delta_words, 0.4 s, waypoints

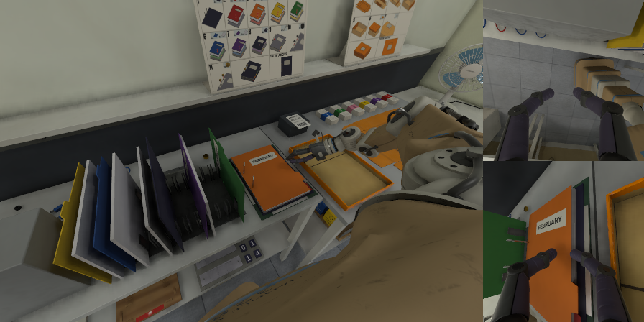R 215 556 544, -76 62 17, 65 71 28, 20, tips 0 -18 146, 0 18 147. L -509 257 -84, 0 100 0, 80 0 60, 30, tips 0 24 146, 0 -23 147. Base. Head -37 46. Camera 605, 0 72 69, 100 0 0

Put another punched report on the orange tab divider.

R left 9 up 50 near 2 tipright 2 close 1t500500499i500499500 L right 0 open 1i500500500 E501500
